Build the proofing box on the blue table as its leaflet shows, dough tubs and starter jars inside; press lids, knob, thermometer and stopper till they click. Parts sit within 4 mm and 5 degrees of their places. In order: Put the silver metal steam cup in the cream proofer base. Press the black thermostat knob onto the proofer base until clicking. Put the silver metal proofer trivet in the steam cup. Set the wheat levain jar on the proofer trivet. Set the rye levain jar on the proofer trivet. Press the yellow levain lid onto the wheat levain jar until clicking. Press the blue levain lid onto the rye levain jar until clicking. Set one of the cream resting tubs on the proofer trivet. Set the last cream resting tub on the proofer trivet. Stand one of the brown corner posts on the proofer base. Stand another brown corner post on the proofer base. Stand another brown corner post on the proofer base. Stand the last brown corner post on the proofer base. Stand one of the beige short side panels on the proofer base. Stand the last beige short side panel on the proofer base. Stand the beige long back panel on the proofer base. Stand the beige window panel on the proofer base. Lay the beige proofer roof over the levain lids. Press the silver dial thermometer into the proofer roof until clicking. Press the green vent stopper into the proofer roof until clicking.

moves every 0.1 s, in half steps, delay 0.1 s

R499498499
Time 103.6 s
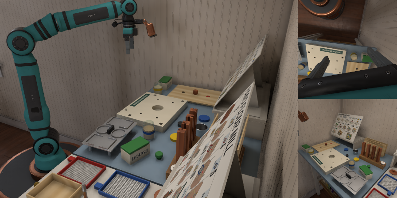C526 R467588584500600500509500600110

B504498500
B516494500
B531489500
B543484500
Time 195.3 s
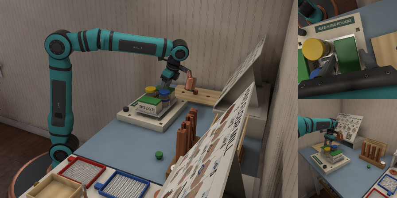C526 R512629541469594517549500587070

R500394494499488496500
R501372483499478496500
R503368465497470494497
R506394438497462494500
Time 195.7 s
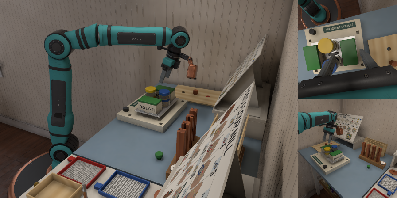C526 R512612539470595514541500591070

R513428410496456493495
R519462381496446490500
R524484360496436487491
R526494350498428486500
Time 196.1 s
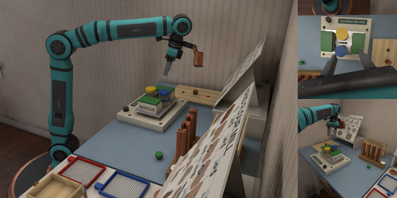C526 R515601525473596505516500599053

R529498347499424484491
R530500349502422485500
R532500350502422485495
R532500350505422485500
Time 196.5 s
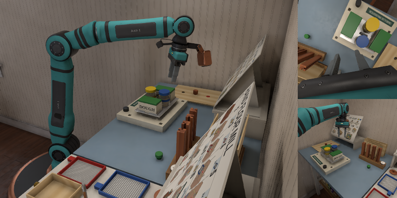C526 R520601500481598496474499597039

R532500350505422485500
R530500349506424486500
R532500347508426488500
R531500346509430489500
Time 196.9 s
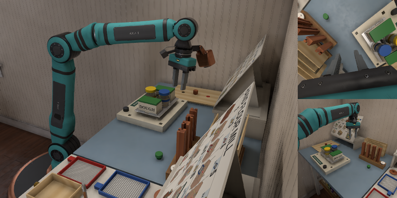C526 R526601476492600494436499577039

R529500347509434489500
R526502358509442492500
R521508376507454493500
R513522416504470496500
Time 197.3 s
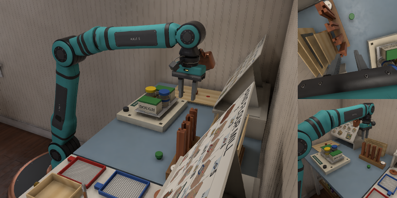C526 R531601452499600499413499549039

R505530452501482499500
R500524482
R499512496
hold
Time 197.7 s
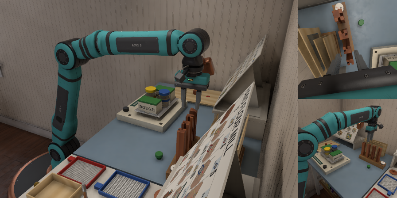C526 R532605443500600500408500539039

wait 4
R498496504
hold
hold
R498498504
hold
